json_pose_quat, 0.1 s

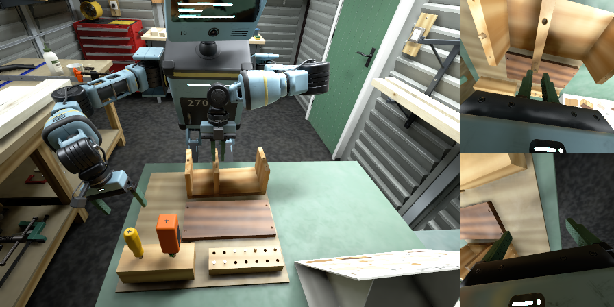R 610 -254 907, 0 27 -96, 1 -96 -27, 110. L 471 33 982, 28 0 -96, 0 100 0, 19. Base. Camera 1045 13 1461, -78 8 -63, 7 100 4
{"right": {"position": [0.610, -0.254, 0.907], "rotation": [0.135, -0.991, -0.003, -0.001], "gripper": 0.110}, "left": {"position": [0.471, 0.033, 0.982], "rotation": [0.141, 0.002, 0.990, 0.002], "gripper": 0.019}, "base": [0.000, 0.000, 0.000]}

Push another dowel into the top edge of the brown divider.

{"right": {"rotation": [0.135, -0.991, -0.002, 0.000]}, "left": {"position": [0.472, 0.039, 0.982], "rotation": [0.028, 0.002, 1.000, 0.002]}}
